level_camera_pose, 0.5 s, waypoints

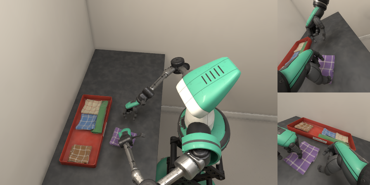R -61 1279 949, -7 93 -37, -99 -1 16, 24, tips 15 20 125, 15 74 125, 6 44 74, -10 40 67, -21 39 60. L -56 1321 815, 15 98 12, 25 8 -97, 40, tips 15 -9 125, 15 -85 126, 6 -44 74, -10 -40 66, -22 -39 60. Base. Camera 2229, 0 74 68, 100 0 0
R485820487493593463401499516024t500500500i500500500m500500500r500500500l500500500 L486830454515598512525508403040t500500500i500500500m500500500r500500500l500500500 B500500500

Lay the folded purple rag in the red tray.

R485822485491592461402499522021t500501500i499498500m500501500l500500499 L484828450522595522555506417031t500497500i500505500m499500500r500500499l501500500
